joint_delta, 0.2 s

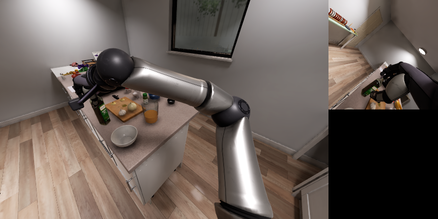R joints 123 34 99 99 -96 -61 42, 500 57 1292, 36 25 -90, 74 51 43, 44, tips 13 11 104, 18 68 105, 3 68 105, -11 68 102. Torso joints 778. Base. Head -24 35. Camera 130 -39 1467, 74 -33 -58, -41 -91 0

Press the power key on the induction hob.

R500498499498500500500500t500500500i500500500m500500500r500499501 B503552433
